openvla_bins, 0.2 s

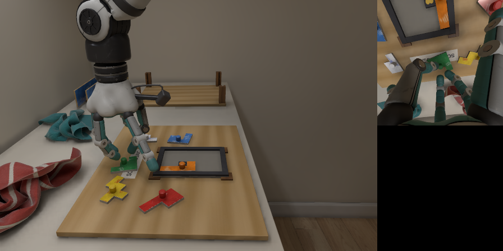R -139 50 562, 2 92 40, -92 17 -35, 20, tips 0 -18 147, 113 -36 129, 11 14 147, -10 15 146, -109 -35 133. Camera 322, -2 -91 -40

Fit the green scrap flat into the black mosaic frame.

128 134 130 128 128 128 32 128 128 128 128 128 128 128 128 128 128 128 128 128 128 128
